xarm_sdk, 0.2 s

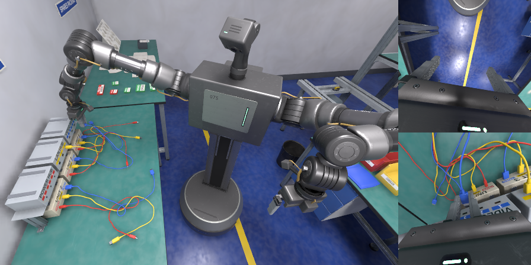R 245 -779 157, 3 -8 -100, 93 36 0, 19. L 401 292 312, 0 0 -100, -49 87 0, 110. Camera 735 77 883, -67 -22 -71, -35 93 5
right.set_servo_cartesian([245.2, -778.8, 157.4, -179.9, 5.1, 111.4])
right.set_gripper_position(145)
left.set_servo_cartesian([400.5, 292.2, 312.3, -180.0, 0.2, -150.8])
left.set_gripper_position(850)

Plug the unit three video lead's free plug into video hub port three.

right.set_servo_cartesian([240.8, -803.6, 149.3, -179.9, 5.1, 122.0])
right.set_gripper_position(0)
left.set_servo_cartesian([400.9, 292.3, 311.9, -180.0, 0.2, -150.9])
